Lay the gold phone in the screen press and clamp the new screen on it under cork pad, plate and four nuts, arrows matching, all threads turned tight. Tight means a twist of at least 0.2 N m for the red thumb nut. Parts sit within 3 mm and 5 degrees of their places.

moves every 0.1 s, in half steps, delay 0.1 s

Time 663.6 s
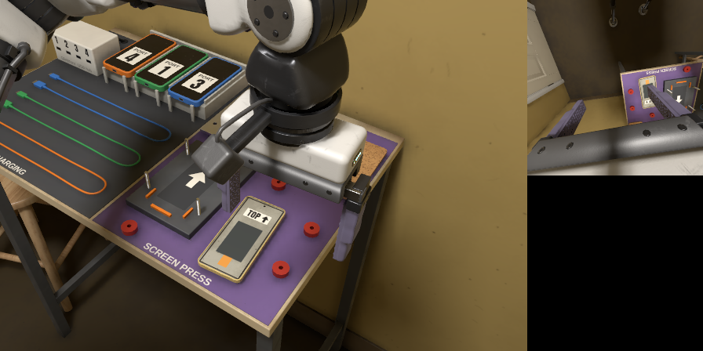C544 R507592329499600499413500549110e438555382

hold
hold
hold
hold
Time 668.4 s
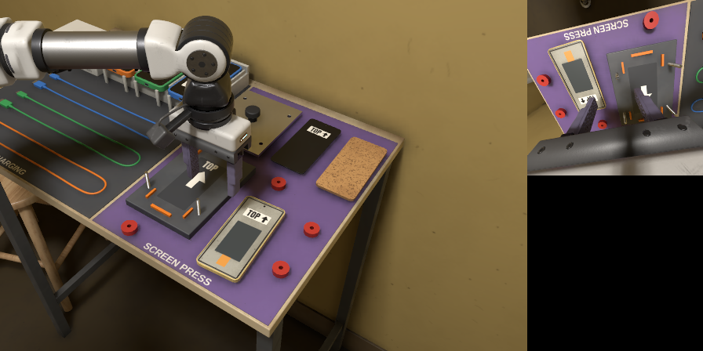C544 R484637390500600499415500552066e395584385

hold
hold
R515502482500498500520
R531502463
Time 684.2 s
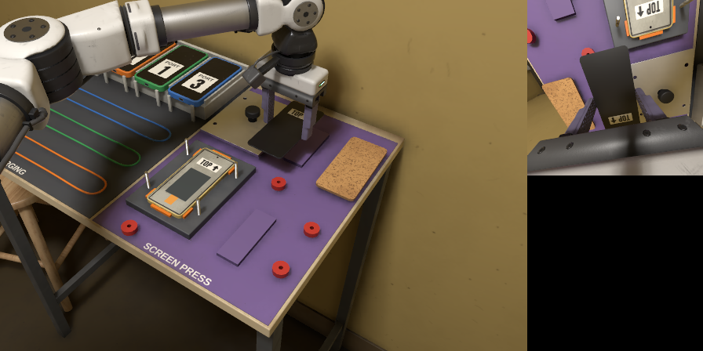C544 R513637424500600501417500556069e429583389

R407500451
R407500451498498500500
R407502451
R407502451
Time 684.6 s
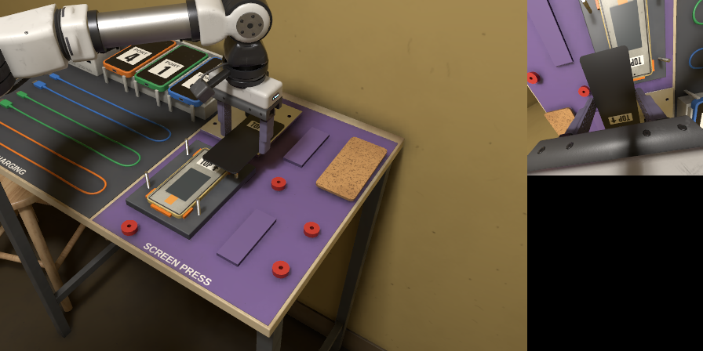C544 R494636413500600501417500556069e408584388

R412506452
R430520462
R451536474
R477542487
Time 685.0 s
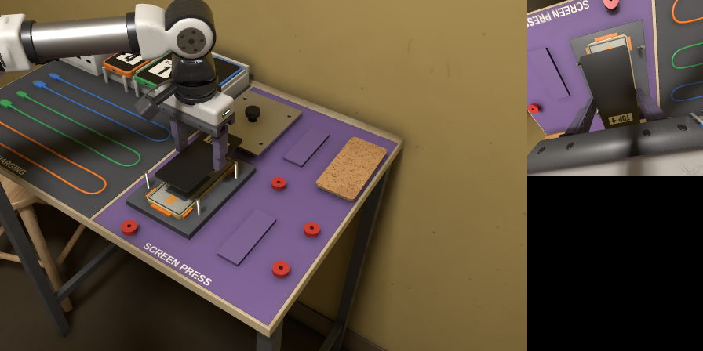C544 R477638404500600501417500555069e389584383

R491536496
R498522500
R500510500
hold
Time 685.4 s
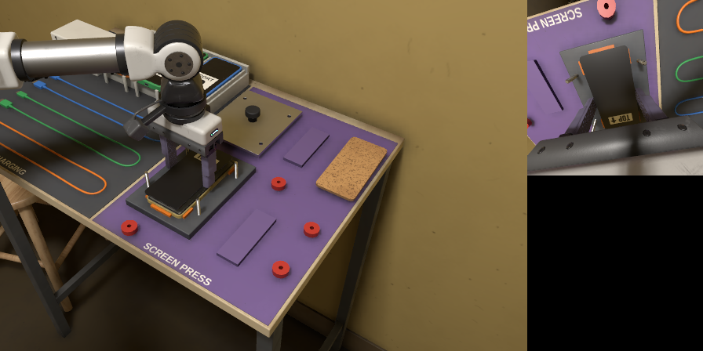C544 R474645402500600500417500555069e386588381

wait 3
R500500500
hold
hold
R504502501
R506504501
R506510501
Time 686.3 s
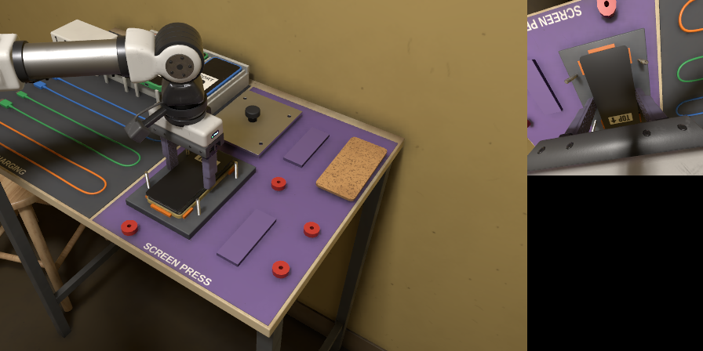C544 R474646402500600500417500555069e386588382

R502512500500500500510
R500508500500500500509
hold
hold
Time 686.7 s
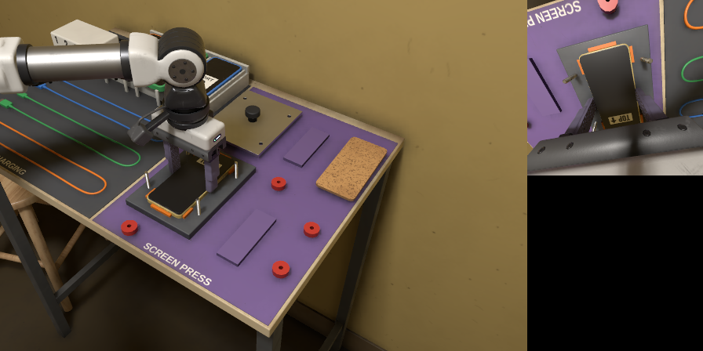C544 R475647403500600500417500555069e387589382

hold
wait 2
R500494500
R500490500500500500476
hold
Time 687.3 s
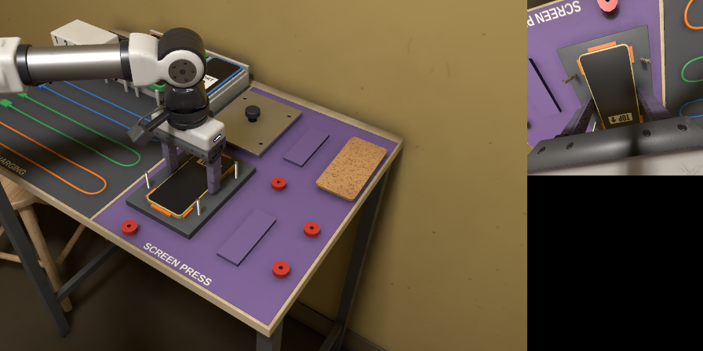C544 R475647403500600500417500555078e387589382

hold
R500500500
hold
R500504500
R500508500
R500508502
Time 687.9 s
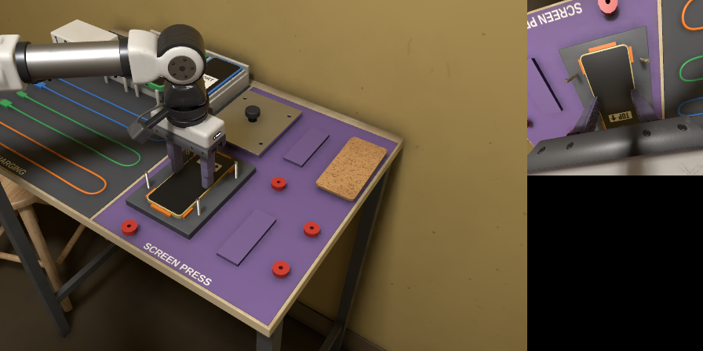C544 R475646403500600500417500555054e387588382

R498504502
R498502500
R498502498
R499502496
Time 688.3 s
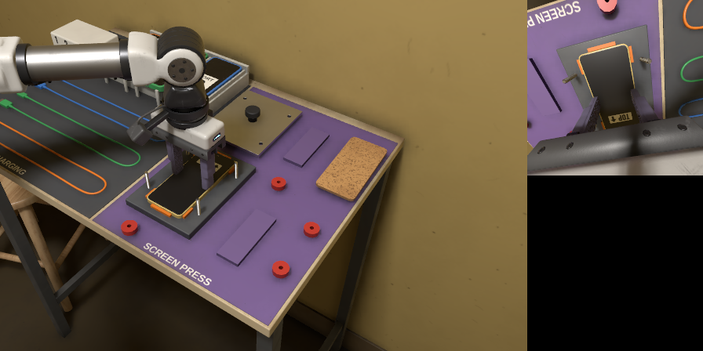C544 R475647403500600500417500555054e387589382

R501502496
R504502499500500500500
hold
R500502502
